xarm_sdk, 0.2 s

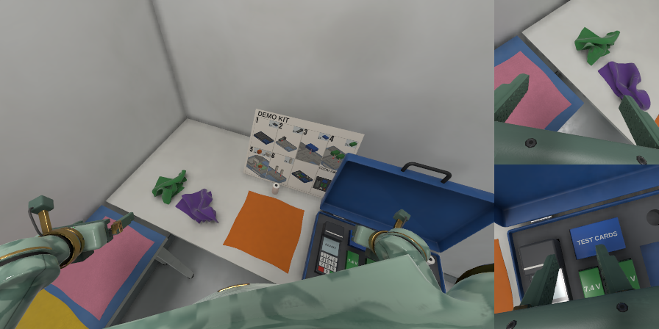R 217 -414 135, 37 -29 -88, -60 -80 1, 46. L 353 298 278, 67 0 -74, -1 -100 -1, 110. Base. Head -12 52. Camera 95 -15 749, 61 -12 -78, -20 -98 0
right.set_servo_cartesian([216.6, -413.7, 134.8, 179.3, -28.4, -36.5])
right.set_gripper_position(354)
left.set_servo_cartesian([353.1, 298.2, 277.7, -179.4, -41.9, -0.7])
left.set_gripper_position(850)
base.move(0.0, 0.0, 0.0)
head.move(-11.5, 51.6)

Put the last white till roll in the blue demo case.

right.set_servo_cartesian([243.4, -378.0, 134.6, 179.3, -28.4, -35.0])
left.set_servo_cartesian([353.2, 298.1, 277.8, -179.4, -41.9, -0.7])
base.move(-0.1, 0.0, 0.0)
